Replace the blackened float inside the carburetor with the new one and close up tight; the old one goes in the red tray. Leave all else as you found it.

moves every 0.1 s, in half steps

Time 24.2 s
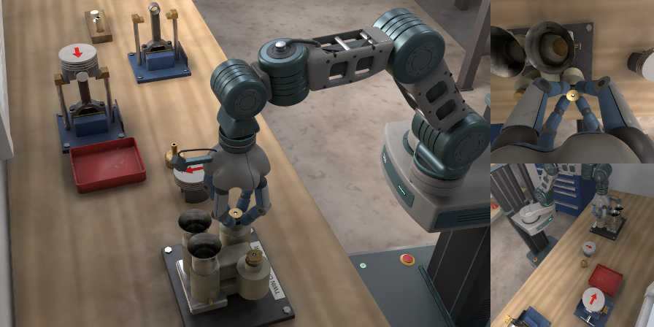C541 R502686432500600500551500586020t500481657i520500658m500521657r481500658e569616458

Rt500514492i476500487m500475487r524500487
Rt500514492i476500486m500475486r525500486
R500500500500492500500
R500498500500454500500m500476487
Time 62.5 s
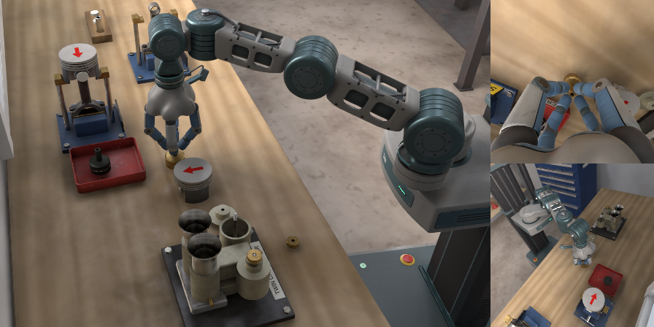C541 R468703501500600500505500400017t500482657i516500658m500518657r485500657e537647492

Rt500504500i495500500m500496500r505500500
Rt500504500i500500499m500496500r499500500
Rt500504500i500500499m500496500r499500499
Rt500499500m500496500
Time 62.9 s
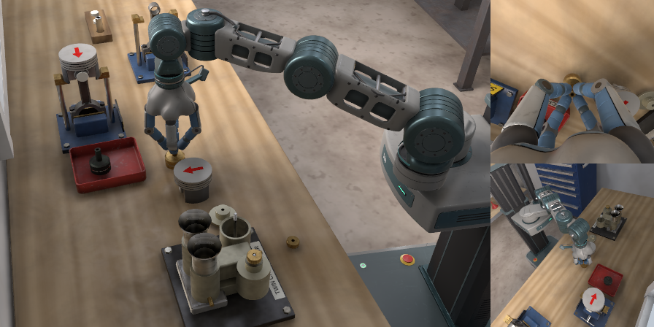C541 R468703501500600500505500400010t500485657i516500658m500515658r485500658e537647492

Rt500502499i494500498m500496498r506500498
Rt500508496i486500493m500488493r515500493
Rt500514493i478500488m500480488r522500488
Rt500515491i477500486m500479486r523500486
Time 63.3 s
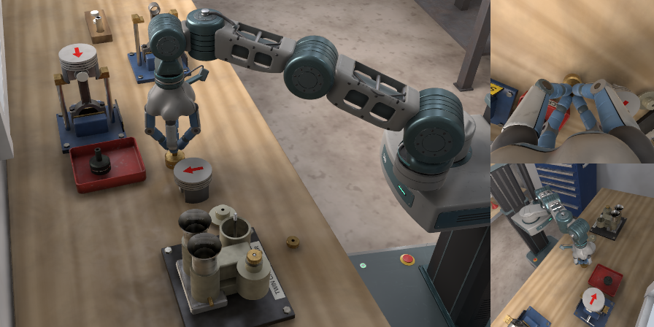C541 R468703501500600500505500400006t500487657i513500657m500512656r488500657e537647492

R500494500499500502500
R502464497499500506500
R509432489500500512500m500480487
R520418468501502522500
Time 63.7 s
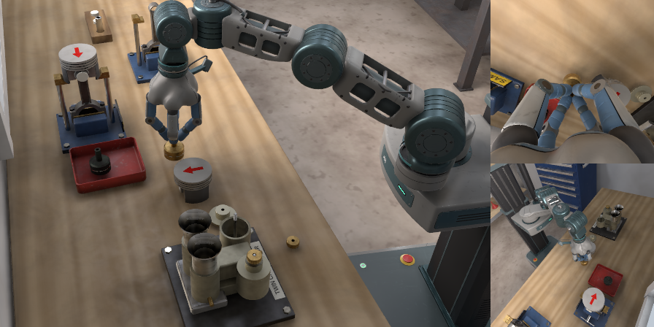C541 R468694500493600500504500400006t500487656i513500657m500512656r488500657e541641491

R530422443498504529500
R540436424498504534500
R545452415497504531500
R549466410498504522500
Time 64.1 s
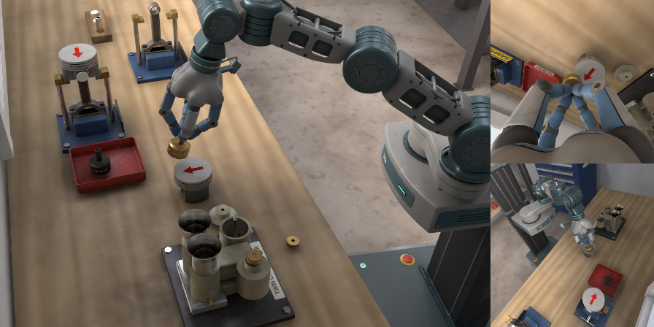C541 R476682483471596498501499400006t500487656i513500657m500512656r488500657e562636481

R548474407499504516500
R546480406500504507500
R547480402499504497500e539504437
R545480401498504487500e524454430
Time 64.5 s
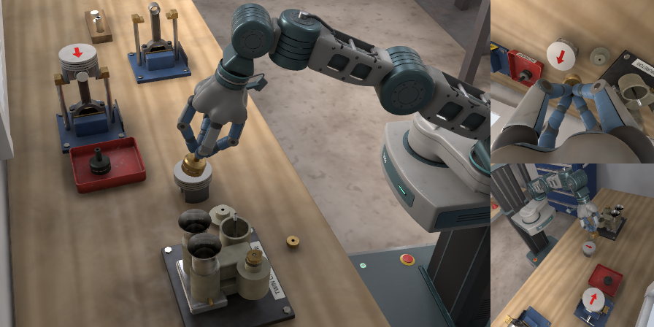C541 R486677463468595498498498400006t500487656i513500657m500512656r488500657e574640470

R544480402501502479500
R539482414501502475500
R535484425501502475500t500513493i478499486m500480488r523499486
R531484435501504475500
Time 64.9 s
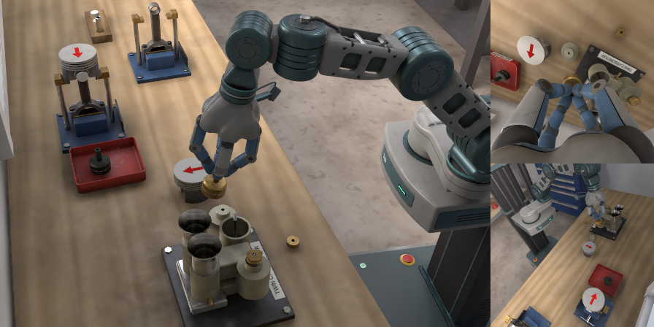C541 R495673446484599499496499400006t500487656i513500657m500512656r488500657e575624458

R529486438500502477500
R526488443499502478500
R524488449500500481500
R519490458500500486500
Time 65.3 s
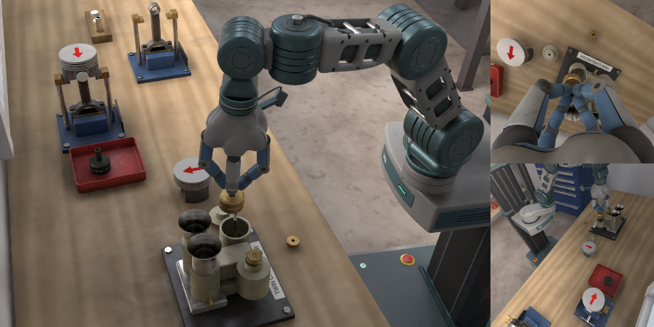C541 R501671435497600501494500400006t500487656i513500657m500512656r488500657e569614458

R512492472
hold
hold
hold
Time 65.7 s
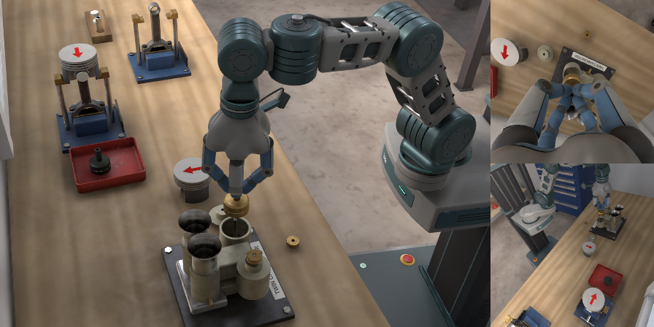C541 R502670432499600500494500400006t500487656i513500657m500512656r488500657e567614459

R497506498
R497514498i478499486r523499485
R498518499
R500520500
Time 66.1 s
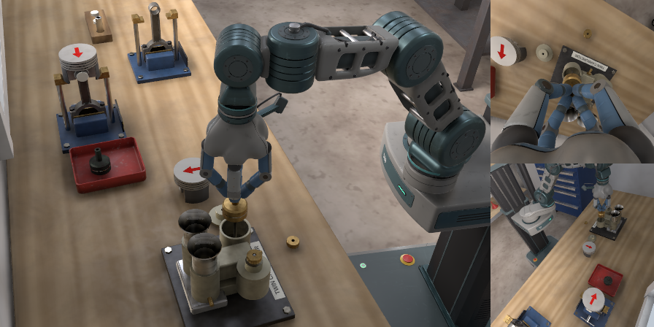C541 R501673432500600500494500400006t500487656i513500657m500512656r488500657e567616456

R500524500
R500530500
R500538500i478499486r523499485
R500544500i477499486r523499485
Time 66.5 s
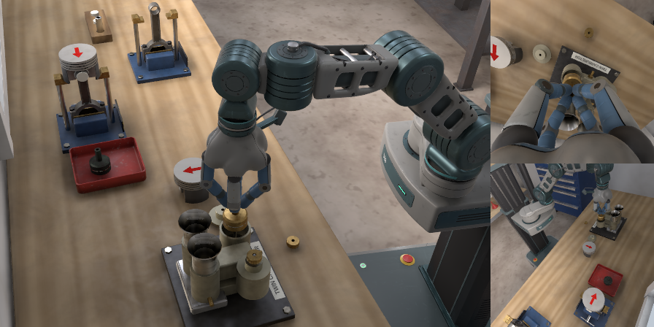C541 R501680432500600500494500400006t500487656i513500657m500512656r488500657e568623452

R500548500i477499486r524499485
R500548500i477499486r524499485
R500544500i477499486r523499485
R500536500i477499486r523499485
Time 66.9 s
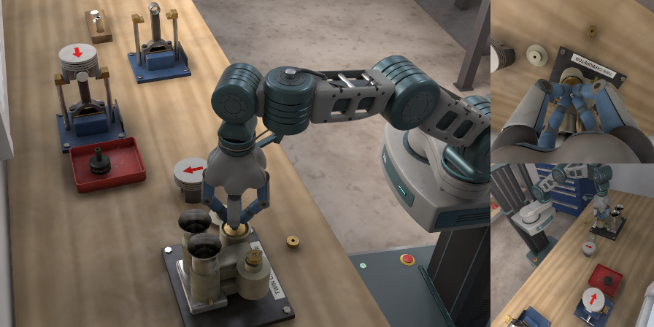C541 R501689432500600500494500400006t500487656i513500657m500512656r488500657e568633449

R500526500i477499486r524499485
R500518500i477499486r524499485
Ri477498486r524499485
Rt500512493i477498486r524498485
Ri477498486r524498485
Ri477498486m500481488r524498485
Rt500509495i483499490m500485491r518499489
R500500500t500503499i494500497m500495498r506500497
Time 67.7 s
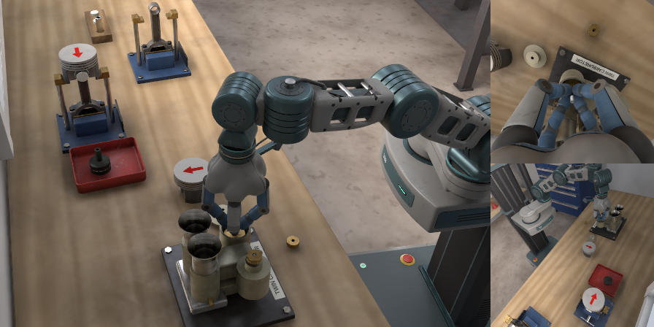C541 R501692432499600500494500400006t500487656i513500657m500512656r488500657e569636448

R498498499t500499500i501500500m500501500r499500500
Rt500497500i503500500m500503500r497500500
R500498500t500495500i505500500m500505500r495500500
Rt500485500i515500500m500516500r483500500
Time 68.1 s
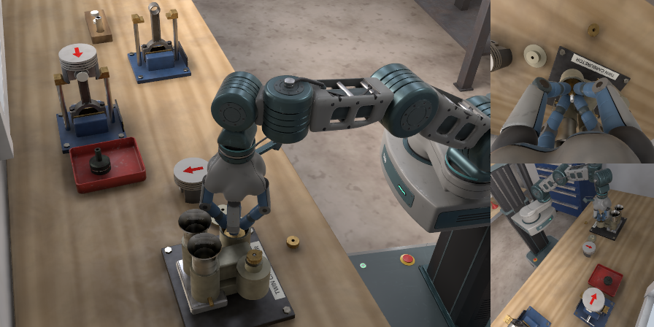C541 R501692432500600500494500400016t500482656i518500657m500516657r483500657e568636448

R500494500t500487501m500514501r486500501
R500466500i510500500r490500500
R499434502
R496418514i501500500
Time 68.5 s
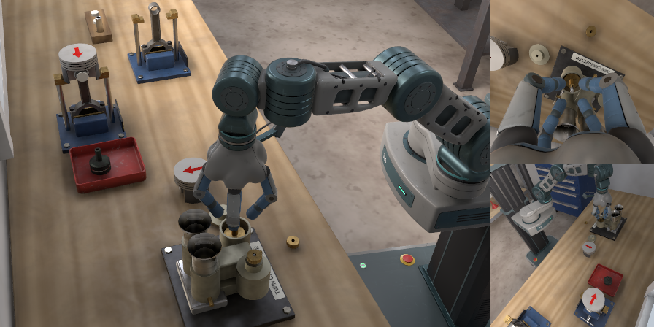C541 R501683432499600500495500400039t500470657i530500657m500529658r471500657e568629450

R493428531
R489480552
R484534568
R486566572
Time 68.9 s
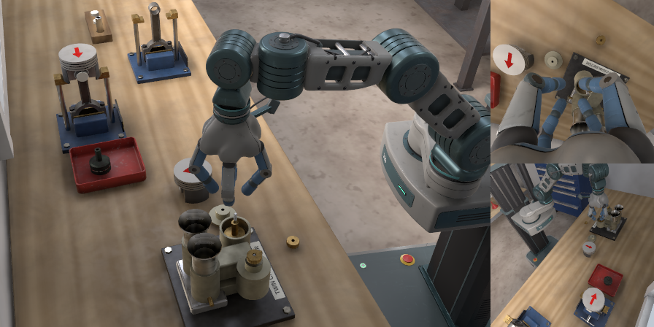C541 R499681444500600500494500400040t500470657i530500657m500529658r471500657e567624455

R485574573e483570508
R486572569e483564513
R487568555e489562517
R492558540
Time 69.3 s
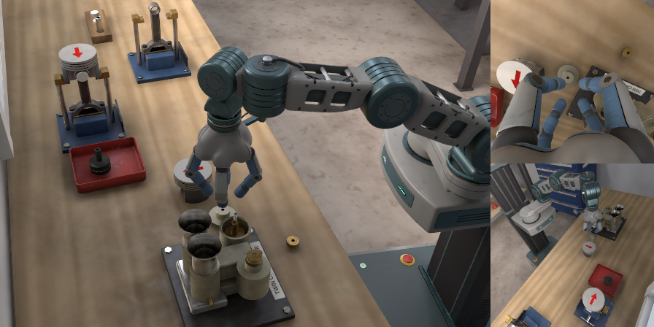C541 R496696457500600500494499400040t500470657i530500657m500529658r471500657e564639458

R496544526
R498526511
hold
R500500500
hold
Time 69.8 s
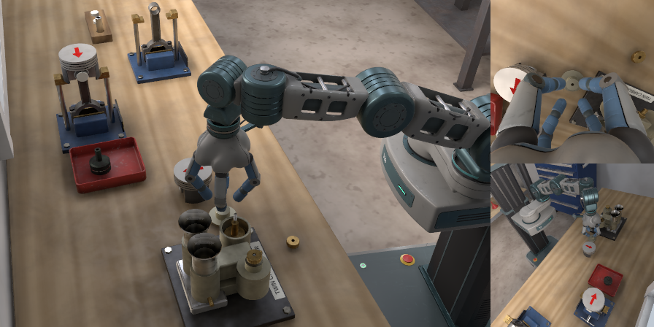C541 R495701459500600500494500400040t500470657i530500657m500529658r471500657e564645460

R500504500
R500528500
R498550499
R499552497
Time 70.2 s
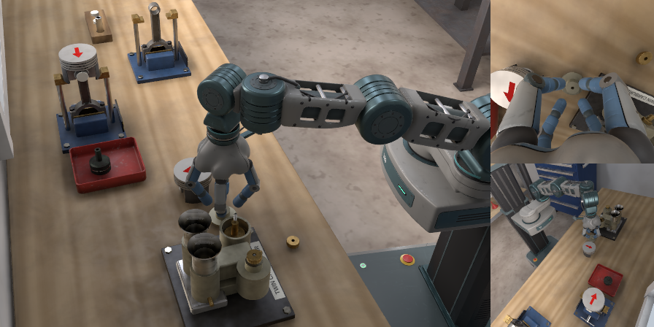C541 R495706459500600500494500400040t500470657i530500657m500529658r471500657e564650459

R500538500
R500520500
hold
hold
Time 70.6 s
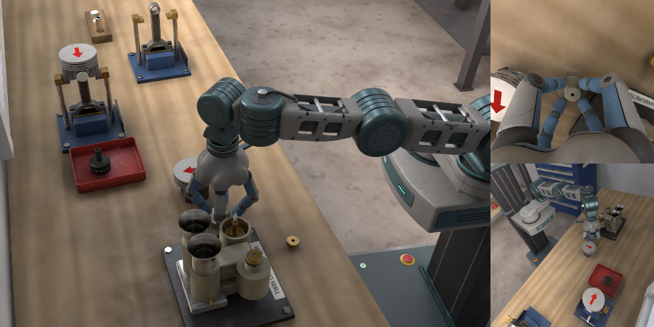C541 R495711459500600500494500400040t500470657i530500657m500529658r471500657e564656459

hold
Rt500505500i495500500m500495500r504500500
hold
Rt500505500m500495500r504500500
Rt500505500i495500500m500495500r504500500
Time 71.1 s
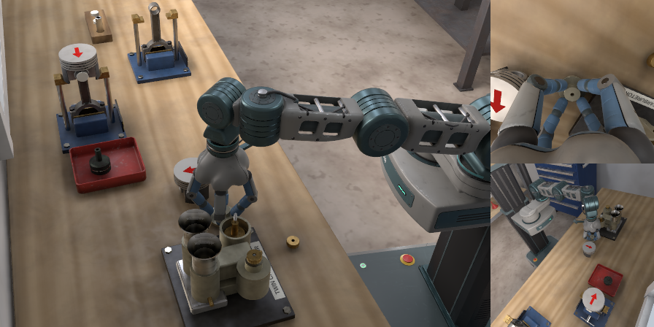C541 R495711459500600500494500400030t500475657i525500657m500525658r474500657e564656459

Rt500505500i495500500m500495500r504500500
Rt500505500i495500500m500495500r504500500
Rt500499500i501500500m500500499r504500501
Rm500500499r501500500
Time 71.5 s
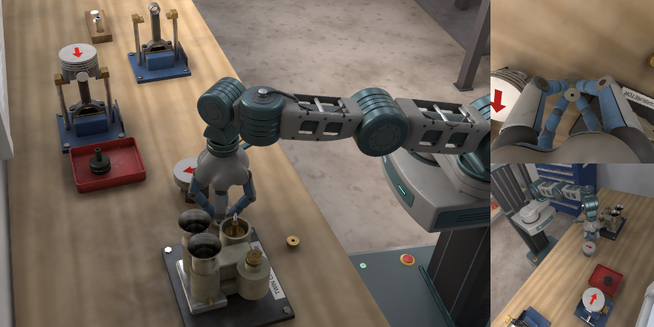C541 R495711459499600500494500400026t500478658i523500658m500523658r478500658e564655459

Rt500508496i489500495m500489495r508500496
Rt500513495i481500492m500481492r515500492
R500494500i483500493m500483493r514500493
R500468500t500512495i483500492m500481491r515500492
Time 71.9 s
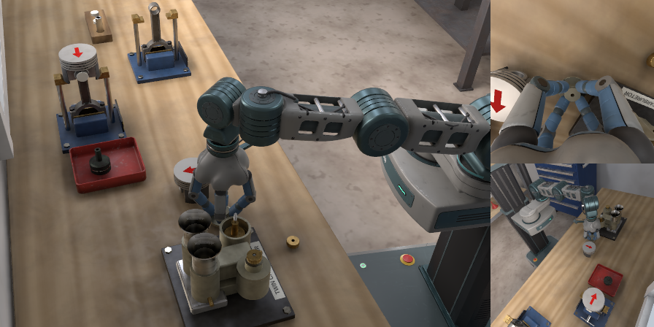C541 R495711459500600500494500400023t500479657i522500657m500521658r480500657e564655459

R501438498
R504416490t500512494i481500491m500480490r516500492
R505408480t500514493i479500489m500478488r518500490
R508412465t500516493i477500488m500476487r520500489
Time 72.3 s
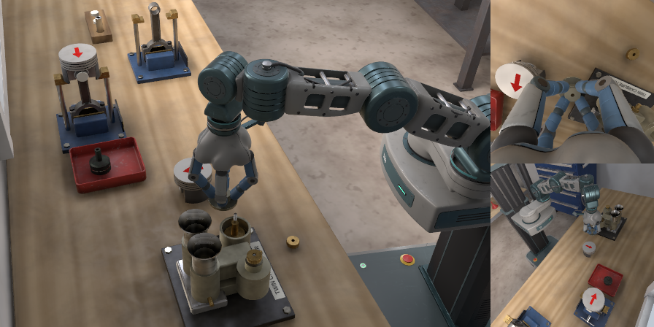C541 R496695456499600500494500400022t500480657i521500657m500521658r480500657e565639459

R512420451t500516492i476500487m500474486r521500488
R516432437
R519444427
R518460429
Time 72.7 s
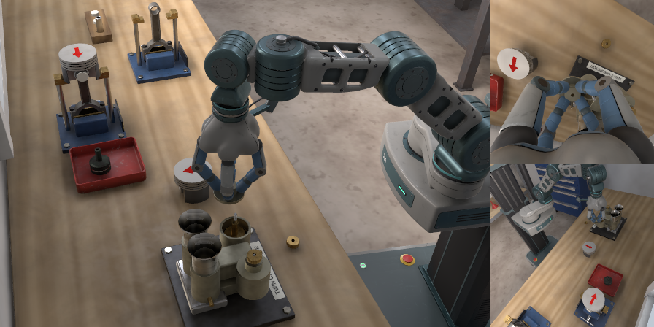C541 R499680444499600500494500400022t500480657i521500657m500521657r480500656e568624455

R514472436
R509488451
R507500466
R504504482
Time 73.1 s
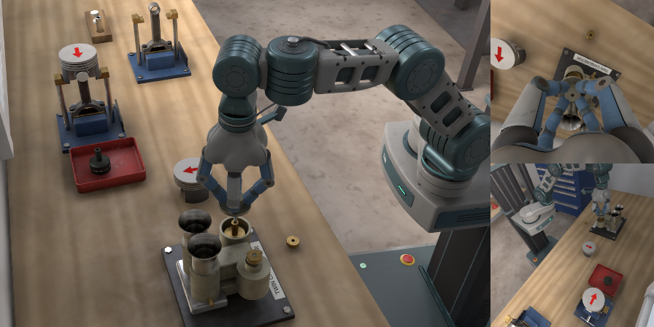C541 R501678433500600500494500400022t500480657i521500657m500521657r480500656e568621453

hold
hold
hold
R499516502
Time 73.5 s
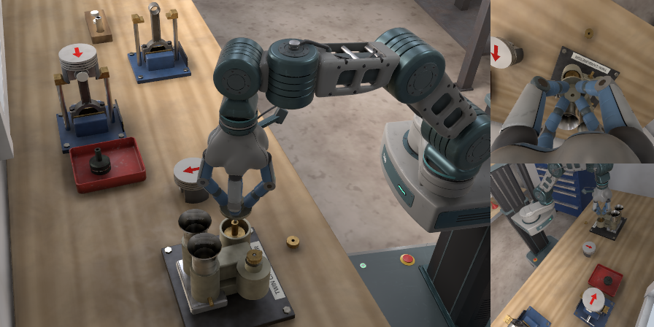C541 R502678432500600500494500400022t500480657i521500657m500521657r480500656e568622452

R499534502
R501540503
R502538501m499474485r520501489
R501534503t500514494i479501489m499478488r517501492
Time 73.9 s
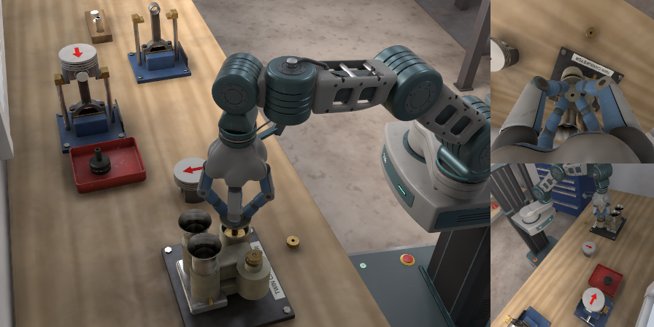C541 R502685432500600500494500400022t500480657i521500657m500521657r480500656e568630450

R500528500t500511495i483501491m499481490r513501494
R500520500i483501491m499481490r513501494
R500516500i483501491m499481490r514501493
Ri483501491m499481490r514501493
